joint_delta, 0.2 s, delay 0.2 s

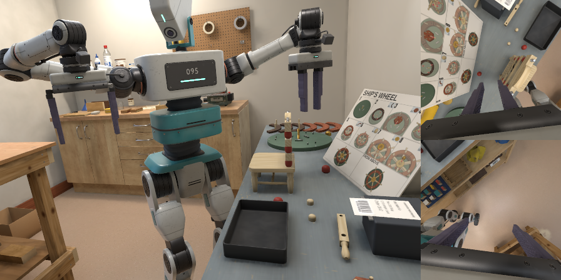R joints 27 106 -6 127 -65 98 -146, 284 -389 246, 0 0 -100, 0 -100 0, 128. L joints 122 45 -110 95 -68 91 38, 473 247 243, 1 0 -100, -13 -99 0, 40. Torso joints 365. Base. Camera 1086 -444 392, -86 45 -25, 48 87 -9

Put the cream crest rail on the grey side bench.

R496500506499502501501500 L498392570453540538246500 T499 B500500500
